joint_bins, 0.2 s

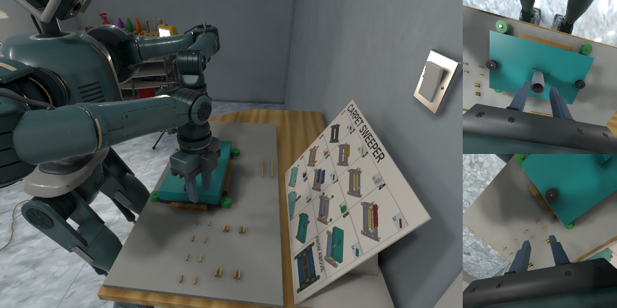R joints 111 48 -113 113 -80 78 87, 422 -201 127, 1 0 -100, 44 90 1, 38. L joints 96 17 -89 107 -84 91 -90, 372 4 154, 0 0 -100, 0 100 0, 40. Torso joints 397. Base. Camera 553 -662 543, -10 83 -55, 99 12 0

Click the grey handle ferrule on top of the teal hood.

128 128 128 128 128 128 128 88 133 146 134 139 135 134 122 94 128 128 128 128
